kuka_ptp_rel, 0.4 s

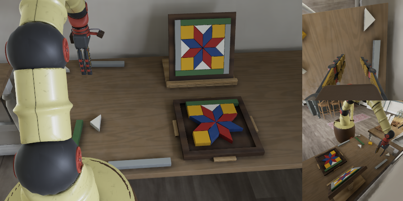R joints -2 40 26 64 0 50 -84, 741 19 76, -1 0 -100, 100 -8 -1, 53. Torso joints 237. Base. Camera -317 -177 870, 72 -6 -70, -8 -100 0

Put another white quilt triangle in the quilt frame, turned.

PTP_REL {A1 -5.76, A2 9.18, A3 -5.19, A4 -10.27, A5 -0.02, A6 6.27, A7 6.31}
